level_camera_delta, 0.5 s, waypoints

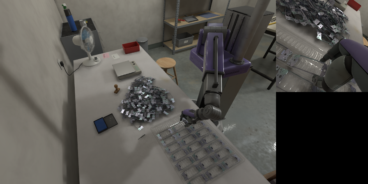R 228 780 526, -17 98 -7, -42 0 91, 14, tips 15 25 122, 15 74 123, 6 33 78, -8 30 71, -17 31 63. Base. Camera 819, -6 68 73, 100 9 0

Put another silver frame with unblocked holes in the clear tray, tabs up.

R500510500500500500486t501506499i500494499m500500500r501500499l501500501
